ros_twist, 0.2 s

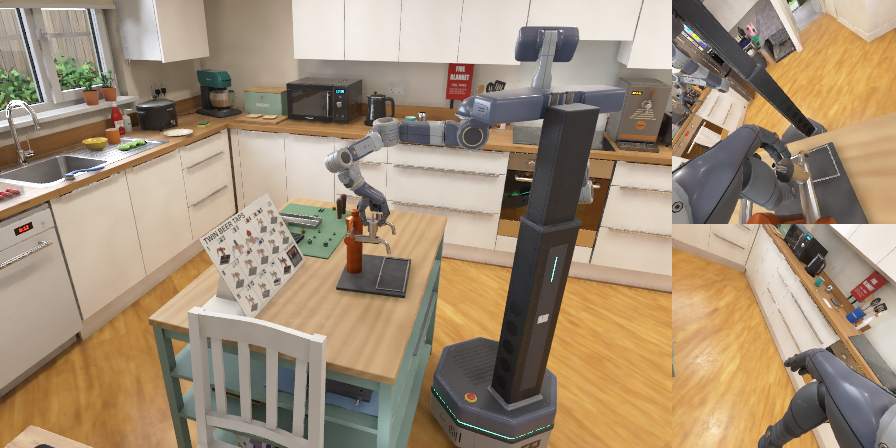R 330 -404 256, 0 0 -100, 100 0 0, 96, tips 15 -12 123, 21 106 124, 4 106 125, -13 107 122, -28 104 102. L 53 586 250, 0 0 -100, 34 94 0, 30, tips 15 -24 124, 23 -69 125, 6 -68 125, -10 -40 66, -22 -39 60. Base. Camera -1194 1184 877, 85 -32 -42, -35 -94 0

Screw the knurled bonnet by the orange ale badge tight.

right_twist: {linear: {x: 0.000, y: 0.000, z: 0.000}, angular: {x: 0.00, y: 0.00, z: 0.00}}
right_gripper: {position: 0.096}
right_thumb: {thumb_x: 0.000, thumb_y: 0.000, thumb_z: 0.000}
right_index: {index_x: 0.000, index_y: 0.000, index_z: 0.000}
right_middle: {middle_x: 0.000, middle_y: 0.000, middle_z: 0.000}
right_ring: {ring_x: 0.000, ring_y: 0.000, ring_z: 0.000}
right_little: {little_x: 0.000, little_y: 0.000, little_z: 0.000}
left_twist: {linear: {x: 0.000, y: 0.000, z: 0.000}, angular: {x: 0.00, y: 0.00, z: 0.00}}
left_gripper: {position: 0.029}
left_thumb: {thumb_x: 0.000, thumb_y: 0.006, thumb_z: 0.000}
left_index: {index_x: 0.000, index_y: 0.028, index_z: 0.002}
left_middle: {middle_x: 0.000, middle_y: -0.009, middle_z: 0.000}
left_ring: {ring_x: 0.000, ring_y: 0.000, ring_z: 0.000}
left_little: {little_x: 0.000, little_y: 0.000, little_z: 0.000}
cmd_vel: {linear: {x: 0.000, y: 0.000}, angular: {z: 0.00}}
